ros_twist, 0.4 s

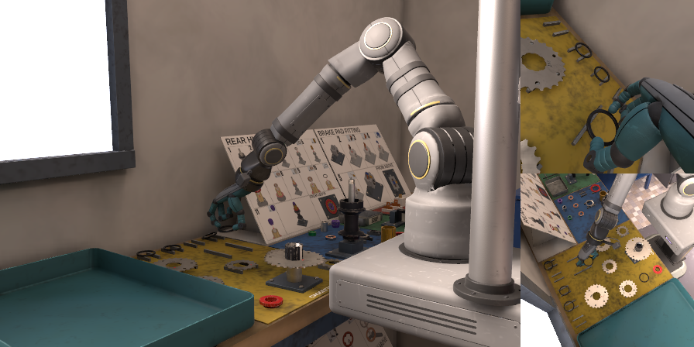R 541 36 868, -2 6 -100, 100 7 -1, 24, tips 13 13 91, 14 63 91, 5 37 53. Camera -255 859 1147, 64 -76 -13, -77 -64 -1

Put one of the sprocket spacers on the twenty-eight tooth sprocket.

twist: {linear: {x: -0.121, y: 0.024, z: 0.031}, angular: {x: 0.03, y: 0.04, z: 0.71}}
gripper: {position: 0.009}
thumb: {thumb_x: 0.000, thumb_y: 0.000, thumb_z: 0.000}
index: {index_x: 0.000, index_y: 0.000, index_z: 0.000}
middle: {middle_x: 0.000, middle_y: 0.000, middle_z: 0.000}
